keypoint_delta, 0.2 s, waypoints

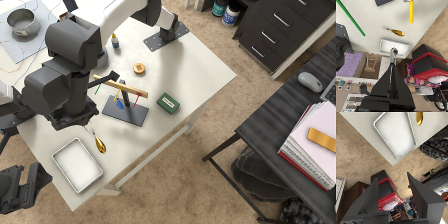R -293 604 34, 36 90 -26, 91 -27 32, 75. L -179 560 186, -29 89 -36, 70 -6 -71, 4. Camera 731, 7 93 36, 100 -7 0

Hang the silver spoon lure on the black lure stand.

L511499500506501501509500491
